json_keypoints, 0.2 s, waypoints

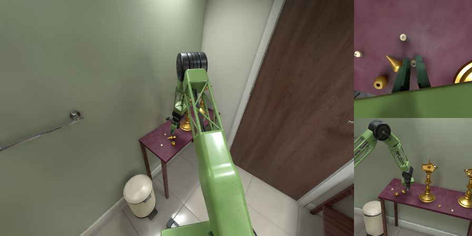R 873 106 730, 14 27 -95, 92 -38 2, 15. Base. Head -9 35. Camera 27 182 1504, 81 -12 -58, -15 -99 0
{"arm": {"points": [856.1, 73.3, 844.5, 856.4, 112.6, 729.7, 888.8, 99.2, 730.6]}, "base": [0.0, 0.0, 0.000], "head": [-0.150, 0.619]}

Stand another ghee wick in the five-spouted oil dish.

{"arm": {"points": [841.7, 58.8, 916.3, 868.4, 92.4, 802.9, 896.4, 74.6, 809.3]}, "head": [-0.148, 0.620]}
